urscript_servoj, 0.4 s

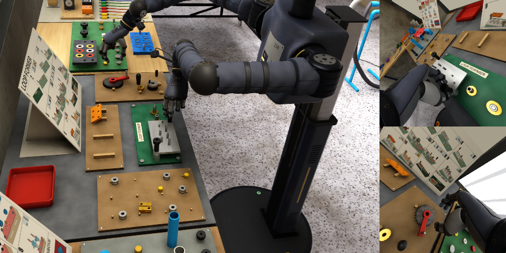R joints 94 64 -104 90 78 -45 23, 620 -367 112, 0 0 -100, 99 16 0, 42, tips 15 18 124, 24 75 125, 6 75 125, -10 40 66, -21 39 60. L joints 89 -2 -102 93 76 -113 161, 449 -18 80, 0 0 -100, -40 -92 0, 21, tips 15 -28 125, 23 -64 126, 6 -63 126, -10 -40 66, -22 -39 59. Torso joints 710. Base. Camera 685 1108 890, -21 -77 -60, -97 21 8
servoj([1.6492, 1.1096, -1.8107, 1.5625, 1.3632, -0.7872, 0.4052]) # right
rq_move(144) # right
set_thumb([0.015, 0.018, 0.124]) # right
set_index([0.024, 0.075, 0.125]) # right
set_middle([0.006, 0.075, 0.125]) # right
set_ring([-0.010, 0.040, 0.066]) # right
set_little([-0.021, 0.039, 0.060]) # right
servoj([1.5507, -0.0301, -1.7812, 1.6228, 1.3290, -1.9771, 2.8020]) # left
rq_move(200) # left
set_thumb([0.015, -0.028, 0.125]) # left
set_index([0.023, -0.064, 0.126]) # left
set_middle([0.006, -0.063, 0.126]) # left
set_ring([-0.010, -0.040, 0.066]) # left
set_little([-0.022, -0.039, 0.059]) # left
set_torso([0.710])
set_base([0.000, 0.000, 0.0000])

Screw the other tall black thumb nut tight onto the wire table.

servoj([1.6499, 1.1088, -1.8105, 1.5627, 1.3626, -0.7884, 0.4062]) # right
rq_move(145) # right
set_middle([0.006, 0.076, 0.125]) # right
set_ring([-0.010, 0.041, 0.065]) # right
servoj([1.6906, 0.1235, -1.9200, 1.9637, 1.0334, -1.6174, 2.2630]) # left
rq_move(251) # left
set_thumb([0.018, -0.057, 0.114]) # left
set_index([0.021, -0.048, 0.120]) # left
set_middle([0.006, -0.048, 0.119]) # left
set_ring([-0.010, -0.040, 0.061]) # left
set_little([-0.020, -0.039, 0.055]) # left
set_base([0.000, 0.000, 0.0002])
